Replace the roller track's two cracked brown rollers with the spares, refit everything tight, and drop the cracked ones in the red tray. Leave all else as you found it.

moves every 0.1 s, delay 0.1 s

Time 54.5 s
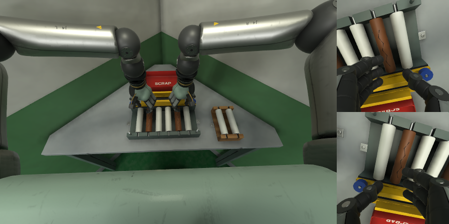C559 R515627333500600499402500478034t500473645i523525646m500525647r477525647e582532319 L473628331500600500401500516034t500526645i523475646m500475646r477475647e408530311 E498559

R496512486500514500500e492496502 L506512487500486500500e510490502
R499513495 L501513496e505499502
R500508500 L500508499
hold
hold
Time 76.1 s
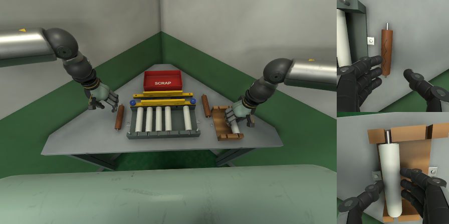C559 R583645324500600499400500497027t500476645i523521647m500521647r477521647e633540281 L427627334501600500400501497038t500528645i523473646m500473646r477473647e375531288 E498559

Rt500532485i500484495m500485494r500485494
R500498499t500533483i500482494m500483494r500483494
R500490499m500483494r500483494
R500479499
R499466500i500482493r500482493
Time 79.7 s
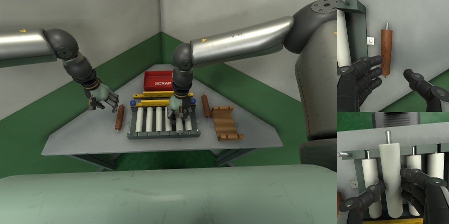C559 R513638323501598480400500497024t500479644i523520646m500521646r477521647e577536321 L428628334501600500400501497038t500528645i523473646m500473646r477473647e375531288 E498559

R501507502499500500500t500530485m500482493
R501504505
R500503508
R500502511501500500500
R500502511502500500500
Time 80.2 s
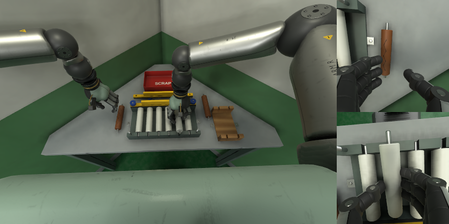C559 R513641326501598479400500497024t500479644i523520646m500520646r477521646e576537321 L428628333501600500400501497038t500528645i523473646m500473646r477473647e375531287 E498559

R501505505507500500500
R501508499512500501500
R501508496512500501500
R501507496511500501500
R500504498
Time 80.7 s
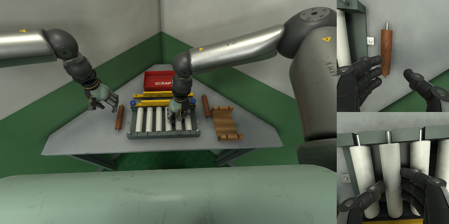C559 R513645328500600496400500497024t500479644i523520646m500520646r477521646e577539321 L427628333501600500400501497038t500528645i523473646m500473646r477473647e375531288 E498559

hold
hold
R501500499t500524490i500486495m500486495r500486495 Lt500499500i500501500m500501500r500502500
Rt500508498i500495499m500495499r500495499 Lt500500501i500500501m500500501r500501500
Rt500499500i500501500m500501500r500501500 Lt500492498i500504499m500504499r500505499
Lt500499500i500501500m500501500r500501500
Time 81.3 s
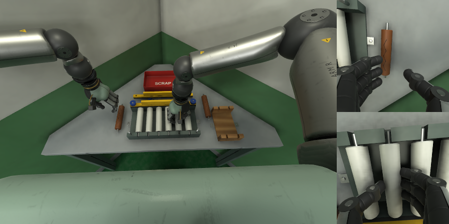C559 R513645328500600498400500497025t500478645i523520647m500521647r477521647e577539321 L427628334501600500400501497037t500528645i523473647m500474647r477474647e375531288 E498559

Ri500501500m500501500r500501500 Lt500497500i500502500m500502500r500502500
Rt500500499i500501500m500501500r500501500 Lt500488497i500507499m500507499r500507499
Rt500498500i500503500m500503500r500504500 Lt500500501i500501500m500501500r500501500
Rt500497500i500504500m500504500r500505500 Lr500499500
Rt500497500m500505500r500505500
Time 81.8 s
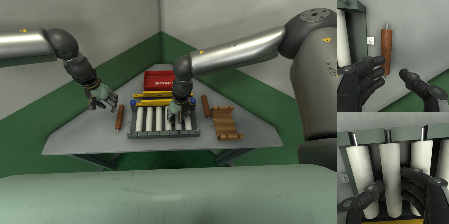C559 R513645328500600498400500497030t500475645i523523647m500523647r477522646e577539321 L427628334501600500400501497025t500521644i523478646m500478646r477479646e375531288 E498559

Rt500498500i500502500r500505500
R499498499t500499500m500504500r500505500 Lt500502500
R500486499m500504500
R500472500r500505501e501480497
R502460503500496500500m500500501r500501500
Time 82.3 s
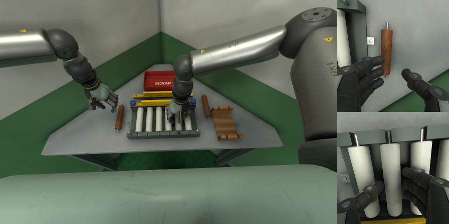C559 R513641328500600498400500497036t500474645i523525647m500527646r477527646e578535320 L427628333501600500400501497031t500525645i523476646m500477646r477477646e375531287 E498559

R505457508500489500500t500499500m500498500r500498500 L502499499500501500500
R510470522500475500500m500498500 L507499505500509500500
R515488537499461501500 L512499513499518500500
R518498545498453501500t500499500e495490499 L520499523499529500500e527492525
R519500547498451502500e489489500 L526499531499539500500e535490530
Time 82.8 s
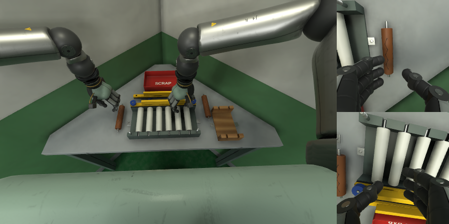C559 R518627340500600496411498454035t500473645i523525647m500526647r477526646e580525318 L431628338501600499401501516032t500526645i523476646m500477646r477476646e381529294 E498559

R519500545499450502500e485491501 L528498533499545499500e540491531
R519500545499450502500e482494502 L529499533498547498500e543493530
R517501543499451503500e481504505 L530498534499548498500
R515504539499456503500e481510506 L529499534499547498500
R511517527500469502500e485521508 L529501533499545497500
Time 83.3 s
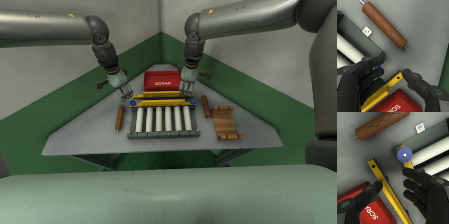C559 R527628364500600493481493402036t500473645i523525647m500526647r477526646e571523319 L446628356501600495447505585032t500526645i523476646m500477646r477476646e404525308 E498559

R506529513501484501500e492528508 L526505529499541497500
R503528503500494500500e496528507 L517517519500528498500e532517515
R501520499e498523505 L509528508500514499500e517527511
R499510498501500500500e498515503 L502528501501505500500
R499503498 L499519499501501500500
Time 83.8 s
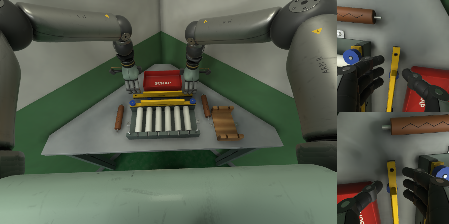C559 R529640370500600492504492400036t500473645i523525647m500526647r477526646e570535321 L456637367501600492497508600032t500526645i523476646m500477646r477476646e418532315 E498559

L499509498
hold
hold
hold
L500499499
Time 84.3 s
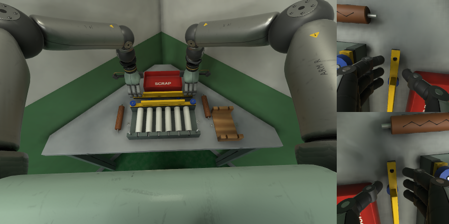C559 R529641370500600493504493400036t500473645i523525647m500526647r477526646e570535321 L456641367501600493497507600032t500526645i523476646m500477646r477476646e418534315 E498559

hold
R499499498 L500499499
R499499497
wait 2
R500499499
R500500499t500501500i500499500m500499500 L500500499
R501507499 L500507498
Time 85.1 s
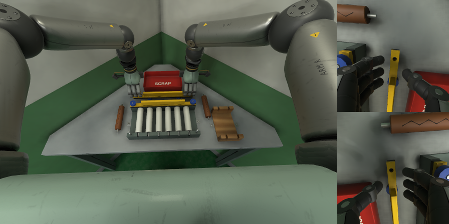C559 R529641370500600493504493400036t500473645i523525647m500526647r477526646e570535321 L456641367501600493497507600032t500526645i523476646m500477646r477476646e418534315 E498559

R503515498t500509498i500495499m500495499r500496499 L499516498500501500500
R503519498t500501500i500499500m500498500r500498500 L499519499
R502517499t500506498i500496499m500496499r500497499 L499518499
R500514499t500497501i500501501m500501501r500500501 L500514499501500501500
R500511499 L500511498
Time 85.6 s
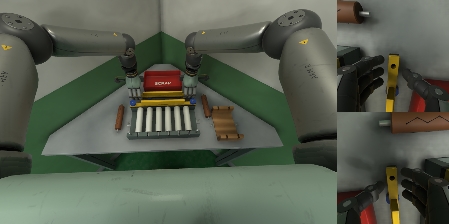C559 R529650370500600493504493400028t500477644i523522646m500523646r477523646e569541322 L455650367500600493498507600032t500526645i523476646m500477646r477476646e420540316 E498559

R500506498 L501505499
Ri500501500
hold
L499499498
Rt500501500i500498500m500498500r500498500 Lt500499500i500501500m500501500r500501500
R501499499t500504500i500494500m500494500r500495500 Lt500495500i500504500m500504500r500504500
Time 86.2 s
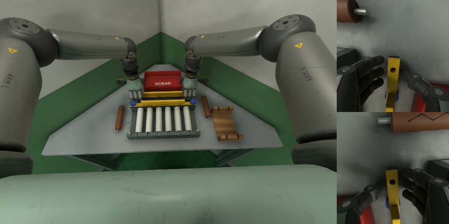C559 R529651370500600493504493400032t500474645i523524647m500524647r477524647e569542322 L455652367500600493498507600032t500526645i523476646m500477646r477476646e420541317 E498559

R501499499500501500500t500508500r500495500 Li500508500r500508500
Rt500504501i500494500m500494500r500495500 Lt500495500i500504500m500504500r500504500
Rt500504500i500494500m500494500r500495500 Lt500495500i500504500m500504500r500504500
Rt500505500r500495500 Lt500495500i500504500m500504500r500504500
Rt500508497i500496498m500495498r500496498 Lt500495500m500504500
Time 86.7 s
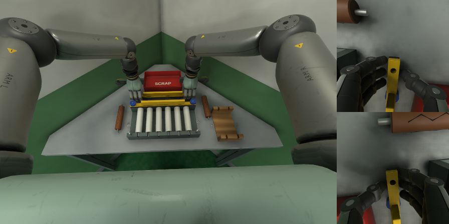C559 R530651370500600493503493400019t500480645i523516647m500516647r477517647e569542322 L455652367500600493498507600020t500520645i523482646m500482646r477483646e420541317 E498559

Rt500518493i500491497m500491497r500491497 Lt500497499i500501500m500501500r500501500
Rt500522490i500488495m500488495r500489496 Lt500487495i500506498m500506498r500506498
R500493499499500500500t500520491i500489496r500490497 L500493499498500500500t500477488i500512495m500511495r500511495
R500485499497500500500 L500485499497500500500t500476488i500513495m500512495r500513495e505499501
R501475499497500500500t500517492m500489496r500491497 L500476499498500499500t500478489i500513495m500512496r500513495e500497499
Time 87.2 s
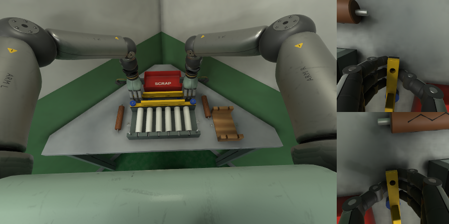C559 R530650370500600491503491400013t500484644i523514646m500514646r477514646e569541322 L455650367500600491498509600013t500515644i523485646m500485646r477485646e420540317 E498559

R500470498t500516493i500490496m500490496e497482499 L500469498t500479490e498491498
R500464497i500491497r500492497 L500464497499500500500e499483498
R501465494t500515494m500491497 L500465494e499480497
R501471481 L501471481e489479493
R502478467t500514494 L501478467t500480491m500511496r500512496e478481489
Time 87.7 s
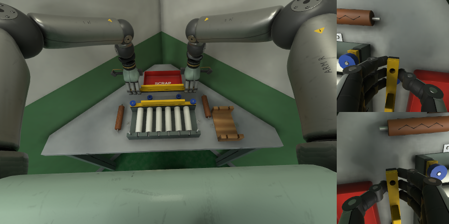C559 R530633368500599490503490401013t500484644i523514646m500514646r477515646e573529320 L455633365501599490498510599012t500515644i523485646m500485646r477485646e416530314 E498559

R502488455r500493497 L501488455e473490488
R502495448 L501494448e471495487
R502499446i500492497m500492497 L502499445500500500500t500481491i500512496m500510496r500511496e473497487
R502500447 L502499447i500511496
R502500446 L502500446t500482492r500510496
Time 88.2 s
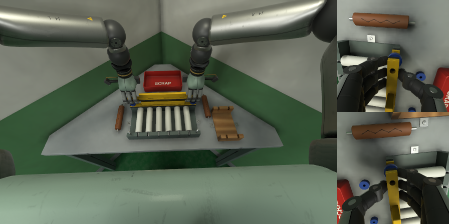C559 R530629343500599490503490401013t500484644i523514646m500514647r477515646e589526315 L456629340500600490498510600013t500515644i523485646m500485646r477486646e400526307 E498559

R502499446500499500500 L502499446m500509497
R502499447 L502499447
R502500449e509500495 L502499449e489500493
R502501455 L502501455e493500495
R502502464 L501502464
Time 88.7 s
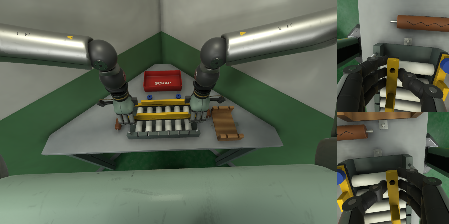C559 R531629316501600490504490401013t500484644i523514646m500514647r477514646e596526312 L457629313500600490498510599013t500515644i523485646m500485646r477486646e392527302 E498559

R501506478 L500506478
R501510491 L500509492t500483492
R501507498 L500507499
R500502500 L500503500
R500499499
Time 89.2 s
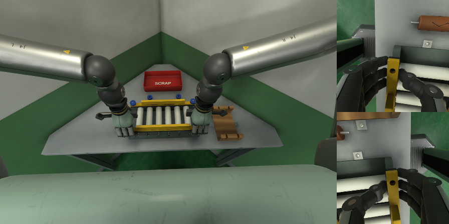C559 R531633308501599490504490401013t500484644i523514646m500514647r477514646e596528312 L457633305500599490498510599013t500515644i523485646m500485646r477486646e391529302 E498559

hold
hold
hold
hold
R501500500 L500499499
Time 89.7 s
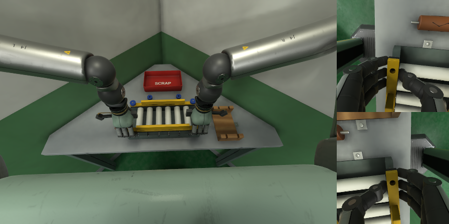C559 R531633308501599490504490401013t500484644i523514646m500514647r477514646e596528312 L457633305500599490498510599013t500515644i523485646m500485646r477486646e391529302 E498559

hold
R500499499
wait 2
R501500499 L500500500
R501501499 L500501500
R501502499 L500503500
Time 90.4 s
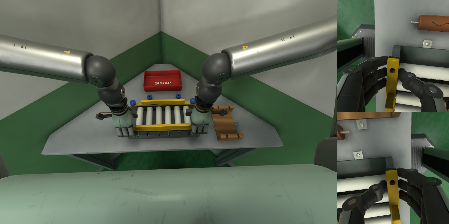C559 R531633308501599490504490401013t500484644i523514646m500514647r477514646e596529312 L457633305501599490498510599013t500515644i523485646m500485646r477486646e392530302 E498559

R500503499 L500503499
R500504499 L500504499
R500505498 L500505499
hold
L500500499
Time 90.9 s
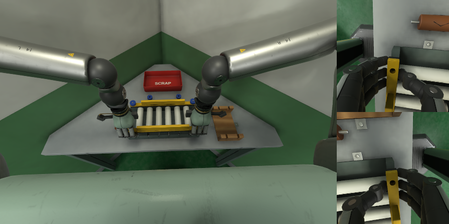C559 R531635308501599490504490401013t500484644i523514646m500514647r477514646e596530313 L457636305500599489498511599013t500515644i523485646m500485646r477486646e392531303 E498559

hold
R501499499
L500500499
R501502499 L500502499
R501505499 L500505499
R500507499 L500506499
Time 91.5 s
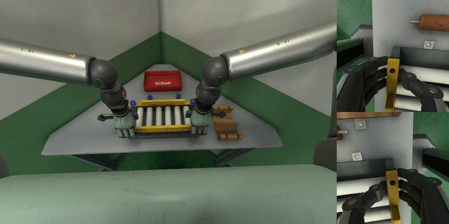C559 R531636308501599490504490401013t500484644i523514646m500514647r477514646e596531313 L457636305501599490498510599013t500515644i523485646m500485646r477486646e392532303 E498559

R500507499 L500507499
R500506499 L500507499
R500506499 L500506499
hold
hold
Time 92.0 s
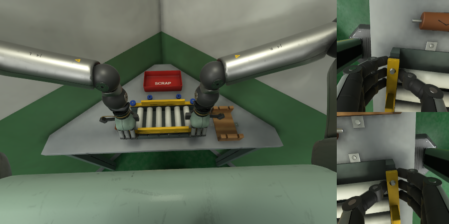C559 R531640308501599490504490401013t500484644i523514646m500514647r477514646e595534314 L457640305500599490498511599013t500515644i523485646m500485646r477486646e392535304 E498559

hold
hold
R501502498 L500502499
R501505498 L500505499
R500506499 L500507499
R500506499i500490496m500491496r500494498 L500506499
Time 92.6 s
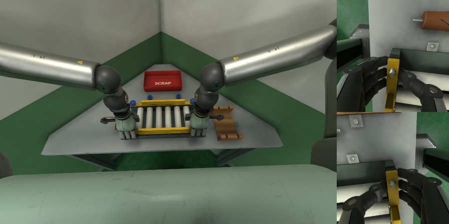C559 R531642308501599490504490401013t500484644i523514646m500514647r477514646e595535314 L457642305500599490498510599013t500515644i523485646m500485646r477485646e393536305 E498559

hold
L500500499
hold
hold
R500500499t500512495i500492497m500493497r500495498 Lt500487495i500508497m500507498r500508497
Rt500504498i500497499m500498499r500498499 Lt500496498i500503499m500502499r500503499
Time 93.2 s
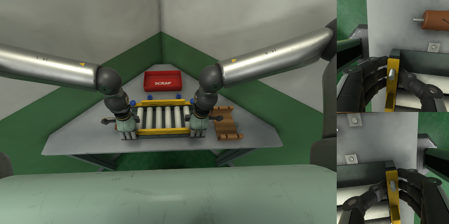C559 R531643308501599490504490401013t500484644i523514646m500514646r477514646e595536315 L457643305500599490498510599013t500515644i523485646m500485646r477485646e393537305 E498559

Rt500499500i500501500m500501500r500501500 Lt500501500i500499500m500499500r500499500
hold
Rt500499500i500501500m500501500r500501500 Li500499500m500499500r500499500
Rt500499500i500501500m500501500r500501500 Lt500501500i500499500m500499500r500499500
Rt500497500i500503500m500503500r500503500 Lt500503500i500497500m500497500r500497500
Rt500492500i500507500m500507500r500507500 Lt500508500i500493500m500493500r500493500
Rt500489500i500510500m500510500r500510500 Lt500512500i500490500m500490500r500490500
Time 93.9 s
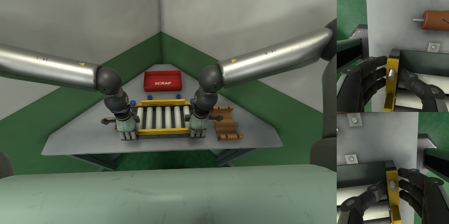C559 R531643308501599490504490401022t500479645i523519647m500519646r477519646e595536315 L457643305500599490498510599022t500520644i523481646m500481646r477481647e393537305 E498559

Rt500488500i500512500m500512500r500512500 Lt500513500i500489500m500488500r500488500
Rt500490500i500510500m500510500r500510500 Lt500510500i500491500m500491500r500490500
Li500494500m500494500r500494500
hold
hold
R501497499 L500497499
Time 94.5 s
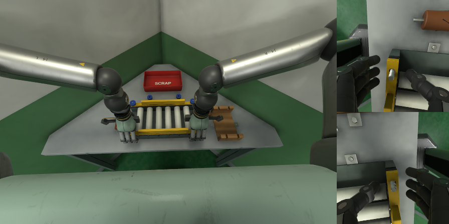C559 R531643308501599490504490401047t500467645i523532647m500532647r477531646e595536315 L457643305500599490498510599047t500533644i523468647m500468646r477468647e393537305 E498559

R501485499e501486497 L500485499
R500471501500499500500e502478495 L500471500500499500500e498479494
R497463508500492501500 L502463507501492501500
R495463517501483502500 L505463518501483502500
R491477533502470502500 L508476534501470503500
